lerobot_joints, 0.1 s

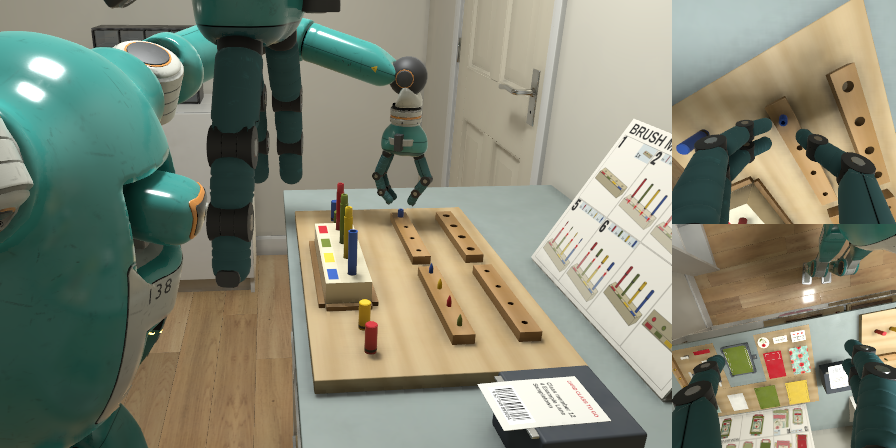R joints 131 104 -74 114 125 -115 -44, 321 -354 373, 0 0 -100, 0 100 0, 126, tips 0 -75 146, 12 74 147, -12 74 147. L joints 86 94 -82 90 -78 74 -8, 466 489 83, 0 0 -100, 93 -38 0, 25, tips 0 22 146, 12 -21 147, -12 -21 146. Torso joints 449. Base. Camera 378 -688 493, -3 93 -37, 100 4 1
{"right_j1.pos": 130.7, "right_j2.pos": 103.7, "right_j3.pos": -73.9, "right_j4.pos": 113.6, "right_j5.pos": 125.0, "right_j6.pos": -114.9, "right_j7.pos": -43.7, "right_grip.pos": 100, "right_thumb_x.pos": 0.0, "right_thumb_y.pos": -74.9, "right_thumb_z.pos": 145.6, "right_index_x.pos": 11.5, "right_index_y.pos": 73.6, "right_index_z.pos": 146.7, "right_middle_x.pos": -11.5, "right_middle_y.pos": 73.6, "right_middle_z.pos": 146.7, "left_j1.pos": 86.3, "left_j2.pos": 94.1, "left_j3.pos": -82.3, "left_j4.pos": 89.8, "left_j5.pos": -77.8, "left_j6.pos": 74.2, "left_j7.pos": -8.2, "left_grip.pos": 20, "left_thumb_x.pos": 0.0, "left_thumb_y.pos": 21.6, "left_thumb_z.pos": 145.7, "left_index_x.pos": 11.5, "left_index_y.pos": -21.1, "left_index_z.pos": 146.6, "left_middle_x.pos": -11.5, "left_middle_y.pos": -20.9, "left_middle_z.pos": 146.3, "t1.pos": 449.4, "forward.pos": 0.0, "left.pos": 0.0, "turn_left.pos": 0.0}

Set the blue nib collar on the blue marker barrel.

{"right_j1.pos": 130.7, "right_j2.pos": 103.7, "right_j3.pos": -73.9, "right_j4.pos": 113.5, "right_j5.pos": 125.0, "right_j6.pos": -114.9, "right_j7.pos": -43.6, "right_grip.pos": 100, "right_thumb_x.pos": 0.0, "right_thumb_y.pos": -74.9, "right_thumb_z.pos": 145.6, "right_index_x.pos": 11.5, "right_index_y.pos": 73.6, "right_index_z.pos": 146.8, "right_middle_x.pos": -11.5, "right_middle_y.pos": 73.6, "right_middle_z.pos": 146.8, "left_j1.pos": 85.3, "left_j2.pos": 93.6, "left_j3.pos": -82.5, "left_j4.pos": 89.9, "left_j5.pos": -78.2, "left_j6.pos": 72.8, "left_j7.pos": -8.0, "left_grip.pos": 14, "left_thumb_x.pos": 0.0, "left_thumb_y.pos": 16.6, "left_thumb_z.pos": 145.7, "left_index_x.pos": 11.5, "left_index_y.pos": -16.1, "left_index_z.pos": 146.5, "left_middle_x.pos": -11.5, "left_middle_y.pos": -16.9, "left_middle_z.pos": 146.3, "t1.pos": 449.3, "forward.pos": -0.2, "left.pos": 0.1, "turn_left.pos": 0.0}
